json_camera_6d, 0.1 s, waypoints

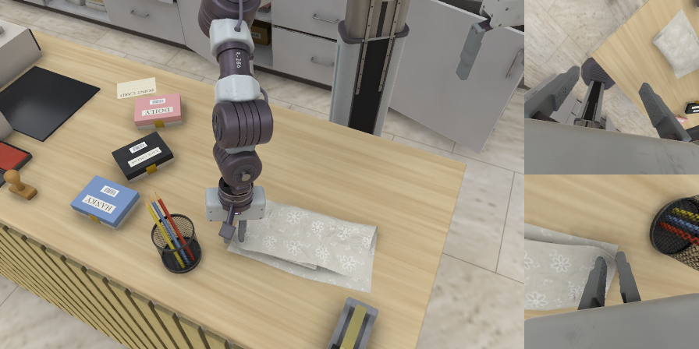R -59 136 892, -7 71 70, -99 3 -14, 19. L 385 -179 702, 4 62 78, -99 16 -7, 104. Camera 795, -4 -62 -78
{"right": {"position": [-0.059, 0.136, 0.892], "rotation": [0.123, 0.698, -0.705, -0.990, 0.034, -0.138], "gripper": 0.019}, "left": {"position": [0.385, -0.179, 0.702], "rotation": [0.163, 0.769, -0.619, -0.986, 0.155, -0.068], "gripper": 0.104}}

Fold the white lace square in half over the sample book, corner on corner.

{"right": {"position": [-0.044, 0.118, 0.856], "rotation": [0.131, 0.699, -0.703, -0.988, 0.037, -0.148], "gripper": 0.050}, "left": {"position": [0.385, -0.180, 0.702], "rotation": [0.163, 0.768, -0.620, -0.986, 0.154, -0.069], "gripper": 0.104}}
